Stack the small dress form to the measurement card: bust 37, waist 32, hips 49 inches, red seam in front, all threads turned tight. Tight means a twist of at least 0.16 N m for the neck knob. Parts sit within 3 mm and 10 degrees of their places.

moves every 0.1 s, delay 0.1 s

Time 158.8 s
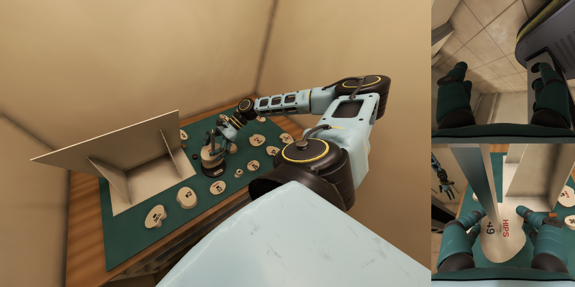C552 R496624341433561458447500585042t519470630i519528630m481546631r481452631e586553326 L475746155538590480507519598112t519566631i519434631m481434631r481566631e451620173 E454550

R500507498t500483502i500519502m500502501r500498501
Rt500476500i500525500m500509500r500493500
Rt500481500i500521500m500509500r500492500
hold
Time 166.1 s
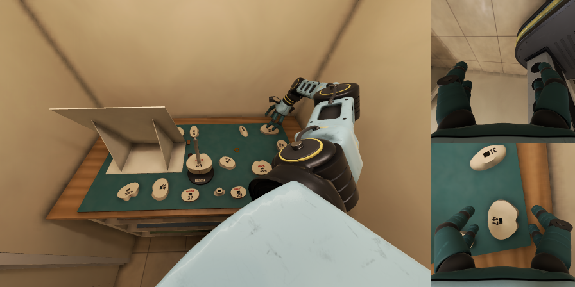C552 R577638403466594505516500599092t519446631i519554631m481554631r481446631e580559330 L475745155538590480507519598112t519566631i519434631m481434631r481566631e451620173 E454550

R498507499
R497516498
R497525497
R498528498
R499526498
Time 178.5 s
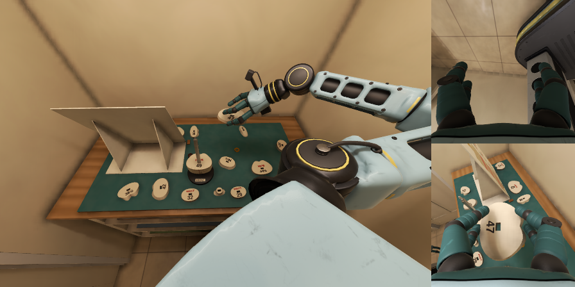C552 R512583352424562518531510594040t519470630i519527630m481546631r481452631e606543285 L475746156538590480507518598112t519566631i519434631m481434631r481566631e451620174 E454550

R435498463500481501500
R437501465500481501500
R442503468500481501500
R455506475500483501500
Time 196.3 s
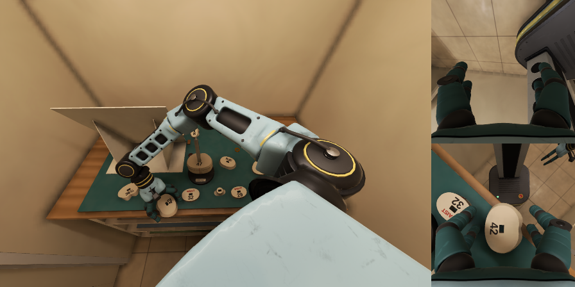C552 R454650291541584465430504429085t519449631i519551631m481551631r481449631e494562327 L475746156539590480507518598112t519566631i519434631m481434631r481566631e452620173 E454550

R499501500494502490500
R498501500494502491500
R498501500493502491500
R498501501493502491500
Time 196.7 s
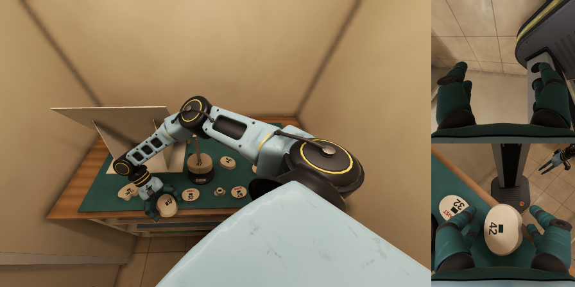C552 R453650291548578459429507430085t519449631i519551631m481551631r481449631e492566324 L475746156539590480507518598112t519566631i519434631m481434631r481566631e452620173 E454550

R498501501493502490500
R498501501493502490500
R498501501494502490500
R498501500494502492500
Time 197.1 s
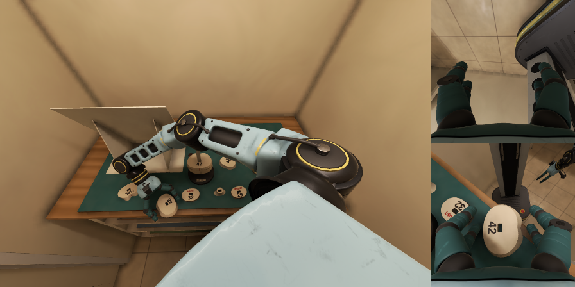C552 R452650291555568452428509431085t519449631i519551631m481551631r481449631e489573318 L475746156539590480507518598112t519566631i519434631m481434631r481566631e452620173 E454550

R499501500495502493500t500506500i500494500m500494500r500507500
Rt500512500i500488500m500487500r500513500
R501501499t500512500i500488500
Rt500512500i500489500m500488500r500499500
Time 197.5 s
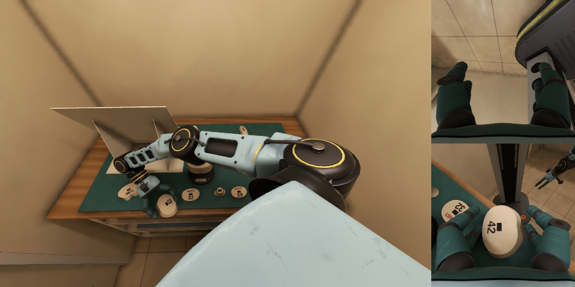C552 R452651292559561447428511432066t519459631i519542631m481544631r481457631e485579309 L475746156539590480507518598112t519566631i519434631m481434631r481566631e452620173 E454550

Rt500512500i500488500m500501500r500497500
Rt500512500i500488500m500501500
Rt500500499i500499500m500498500r500503500
Rt500503499i500495499m500488500r500512500
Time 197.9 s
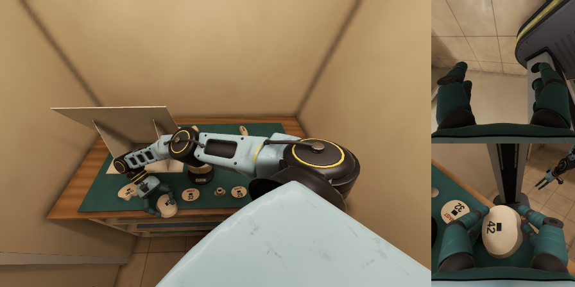C552 R452651291559561448428511432045t519470631i519531631m481542631r481454631e485579309 L475746156539590480507518598112t519566631i519434631m481434631r481566631e452620173 E454550

Rt500504499i500493498m500485499r500515500
hold
Ri500495499
R501498500
R501496500
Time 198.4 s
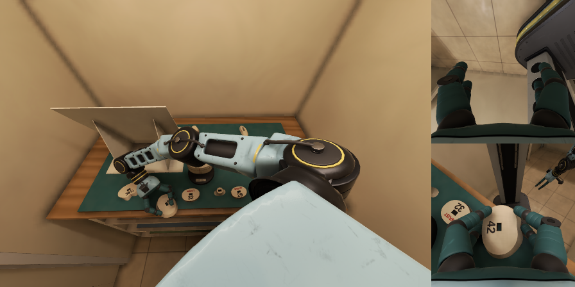C552 R452651291559561448428511432033t519475630i519524630m481541631r481455631e485579309 L475746156539590480507518598112t519566631i519434631m481434631r481566631e452620173 E454550

R501492500
R502488500
R502486500
R502486500
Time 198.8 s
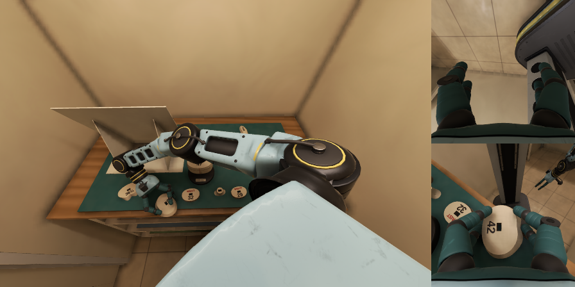C552 R452648291559562448428511432032t519475630i519524630m481541631r481455631e486578311 L475746156539590480507518598112t519566631i519434631m481434631r481566631e452620173 E454550

hold
R501494500
hold
hold
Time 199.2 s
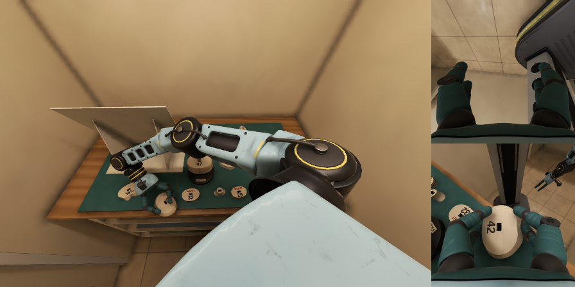C552 R452645291559561448428511432032t519475630i519524630m481541631r481455631e486575314 L475746156539590480507518598112t519566631i519434631m481434631r481566631e452620173 E454550

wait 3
R502497500
R502487500
R502473500500501500500e505480516
R503457499500503500500e511469525
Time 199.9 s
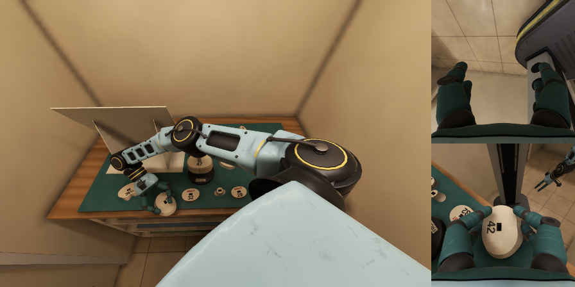C552 R452644292559561448428511432032t519475630i519524630m481541631r481455631e487574315 L475746156539590480507518598112t519566631i519434631m481434631r481566631e452620173 E454550

R506445499500505500500e516461530 Le501500500
R509436498499507500500e522458533
R513431497499508500500e527457533
R517430496499510499500e533458531
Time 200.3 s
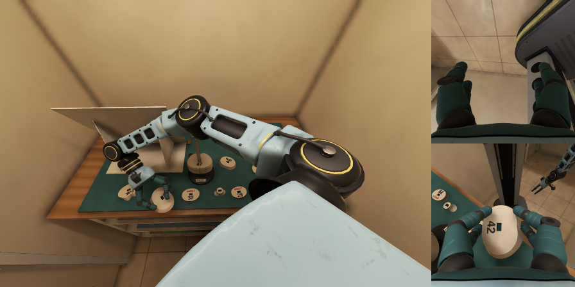C552 R453630291556562445425511435032t519475630i519524630m481541631r481455631e491563324 L475746155539590480507518598112t519566631i519434631m481434631r481566631e452620174 E454550

R521431495499511499500e538459529 Le497500499
R526432495499514499500e546461528
R530435495499517499500
R532441497499520499500e561477526
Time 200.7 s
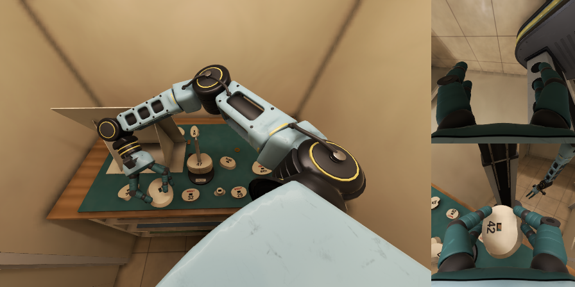C552 R458608290549562439418511444032t519475630i519524630m481541631r481455631e503549334 L475746156539590480507518598112t519566631i519434631m481434631r481566631e452620174 E454550

R532449500499523499500e565486522 Le500500499
R528460504499524499500
R523470507499525499500
R516479512499525499500
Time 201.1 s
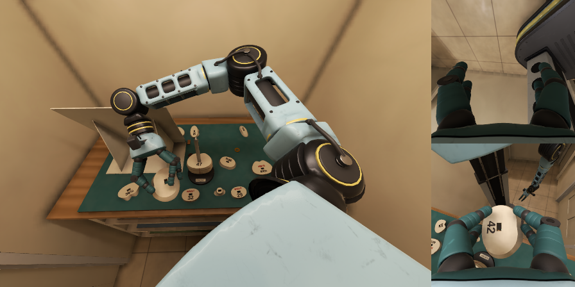C552 R468589290531562428406511469032t519475630i519524630m481541631r481455631e527542342 L475746155538590480507518598112t519566631i519434631m481434631r481566631e452620173 E454550

R509485516499525500500
R502489521499525500500
R496491525500524500500
R489492529500524499500e525499499
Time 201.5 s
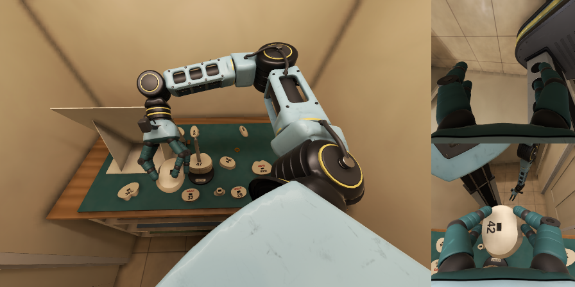C552 R470585294513561422401511493032t519475630i519524630m481541631r481455631e539542344 L475746156539590480507518598112t519566631i519434631m481434631r481566631e452620173 E454550

R484492532500524499500e518498498
R481488533500524500500e513496498
R481484532500522500500
R485480526500518500500
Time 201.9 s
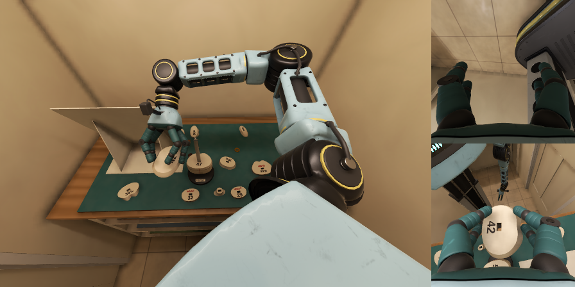C552 R464581305489561421403512522032t519475630i519524630m481541631r481455631e547542343 L475746155539590480507519598112t519566631i519434631m481434631r481566631e452620173 E454550

R491479519500514500500
R496485511
R499491505
hold
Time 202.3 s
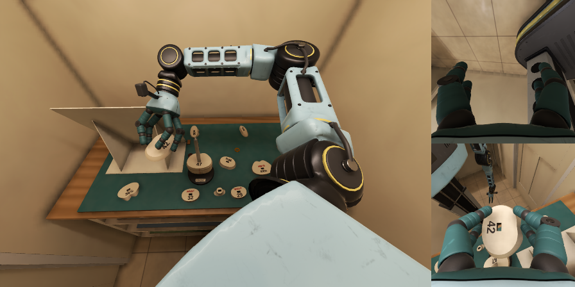C552 R461576311478561424407512536032t519475630i519524630m481541631r481455631e548541343 L475746155538590480507518598112t519566631i519434631m481434631r481566631e452620173 E454550

hold
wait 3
R501499498
hold
hold
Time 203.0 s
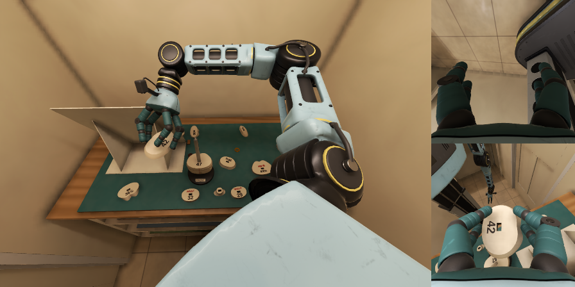C552 R461575312478561424408512537032t519475630i519524630m481541631r481455631e549541343 L475746155538590480507518598112t519566631i519434631m481434631r481566631e452620173 E454550

R500500498
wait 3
R501499499
hold
B499499500
B498497500
B497495501
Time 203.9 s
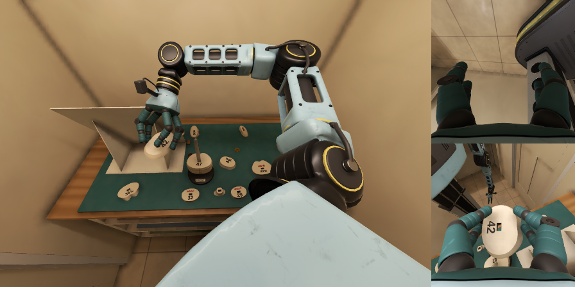C552 R461575312478561424408512537032t519475630i519524630m481541631r481455631e549541343 L475746155539590480507518598112t519566631i519434631m481434631r481566631e452620173 E454550

B496494501
B495493501
B494492501
B494491501
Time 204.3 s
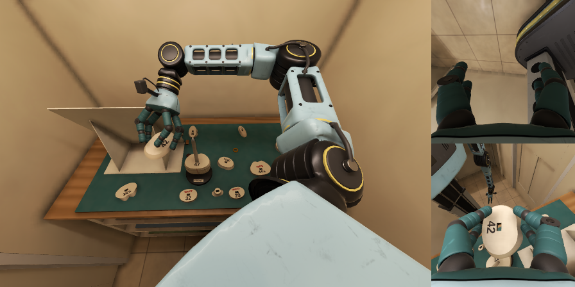C552 R461575312478561424408512537032t519475630i519524630m481541631r481455631e549541343 L475746155539590480507518598112t519566631i519434631m481434631r481566631e452620173 E454550

B494491501
B494492501
B494492501
B495492501
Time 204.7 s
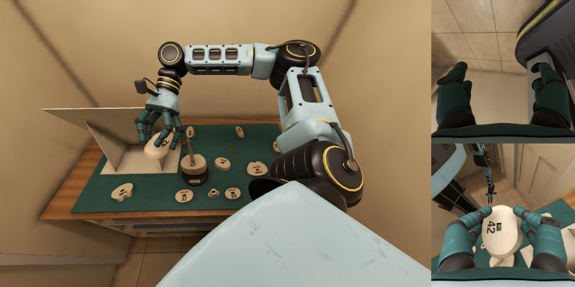C552 R461575312478561424408512537032t519475630i519524630m481541631r481455631e549541343 L475745155538590480507519598112t519566631i519434631m481434631r481566631e452620173 E454550

B495493501
B496494501
B496495500
B498496500
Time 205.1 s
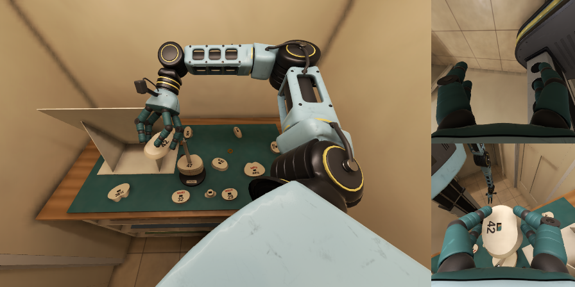C552 R461575312478561424408512537032t519475630i519524630m481541631r481455631e549541343 L475746156538590480507519598112t519566631i519434631m481434631r481566631e452620173 E454550

hold
hold
hold
hold
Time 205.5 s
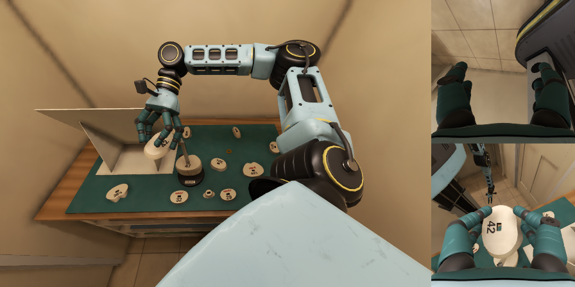C552 R461575312478561424408512537032t519475630i519524630m481541631r481455631e548541343 L475745155538590480507519598112t519566631i519434631m481434631r481566631e451620173 E454550

hold
hold
hold
hold
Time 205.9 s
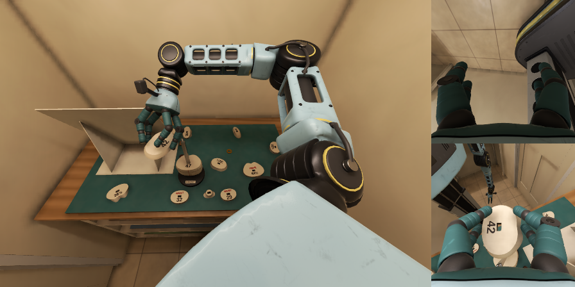C552 R461575312478561424408512537032t519475630i519524630m481541631r481455631e549541343 L475746156538590480507518598112t519566631i519434631m481434631r481566631e452620173 E454550

hold
R503501502500504500500
R505502505500509500500
R508503510500514500500
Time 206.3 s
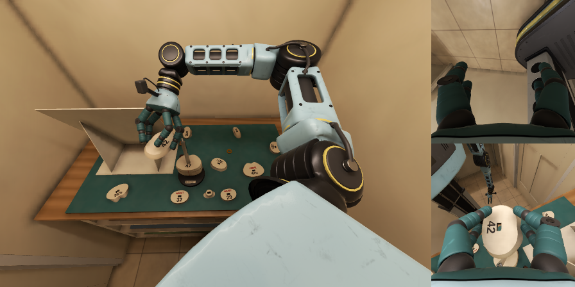C552 R461576312475561425409512540032t519475630i519524630m481541631r481455631e551541342 L475746156539590480507518598112t519566631i519434631m481434631r481566631e452620173 E454550

R510504512500518500500
R511504514500521500500
R511504514501522500500
R510503514501523500500
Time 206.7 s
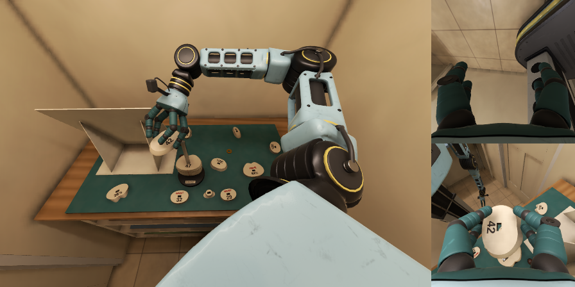C552 R464577317460561432420512558032t519475630i519524630m481541631r481455631e561544340 L475745155538590480507518598112t519566631i519434631m481434631r481566631e451620173 E454550

R510502513501523500500
R510502512500524500500
R510503512500524500500
R510503512500524501500
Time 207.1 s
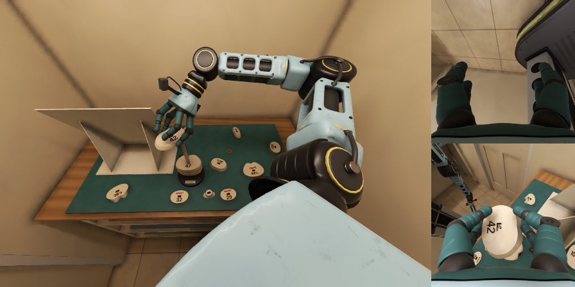C552 R466578322443561445438512577032t519475630i519524630m481541631r481455631e572548336 L475746156538590480507518598112t519566631i519434631m481434631r481566631e451620173 E454550

R510503511500523500500
R509504511501523500500
R509505510501523500500
R508506510501524500500
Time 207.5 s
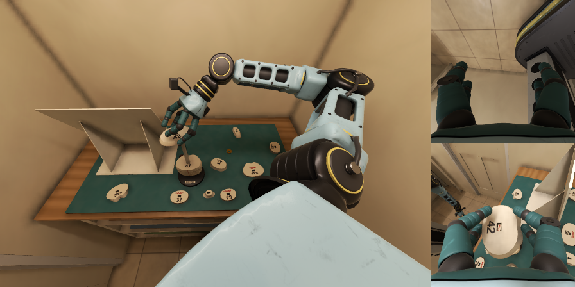C552 R469580326431561462460511591032t519475630i519524630m481541631r481455631e581553330 L475746156538590480507518598112t519566631i519434631m481434631r481566631e451620173 E454550

R508507510500524500500
R507507508500522500500
R506509506500520500500
R504509504500516500500e511510488
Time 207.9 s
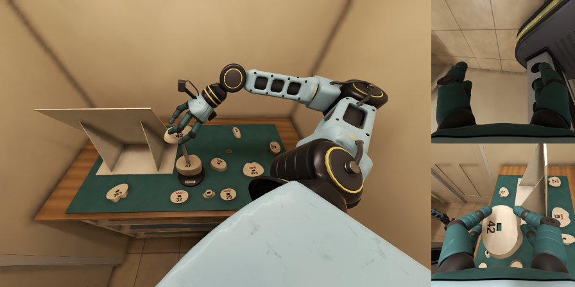C552 R471582330424561478481511598032t519475630i519524630m481541631r481455631e586556326 L475746156538590480507518598112t519566631i519434631m481434631r481566631e451620173 E454550

R503509502500513500500
hold
hold
R500501500
